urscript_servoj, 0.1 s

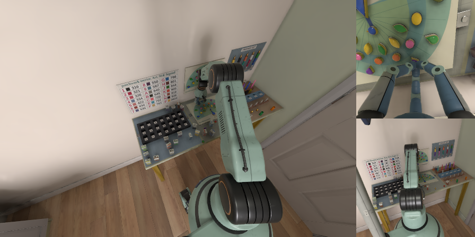R joints 23 57 65 3 52 -71, 577 -248 834, 0 0 -100, 69 72 0, 0, tips 0 -6 146, 6 5 147, -6 4 147. Torso joints 290. Base. Camera 38 180 1532, 54 -25 -81, -42 -91 0
servoj([0.3931, 0.9985, 1.1306, 0.0607, 0.9008, -1.2351])
rq_move(255)
set_thumb([0.000, -0.006, 0.146])
set_index([0.006, 0.005, 0.147])
set_middle([-0.006, 0.004, 0.147])
set_torso([0.290])
set_base([0.000, 0.000, 0.0000])

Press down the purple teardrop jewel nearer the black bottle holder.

servoj([0.4047, 0.9981, 1.1082, 0.0633, 0.9232, -1.2464])
set_thumb([0.000, 0.001, 0.144])
set_index([-0.004, -0.002, 0.142])
set_middle([0.001, 0.000, 0.142])
set_base([0.000, 0.000, -0.0001])
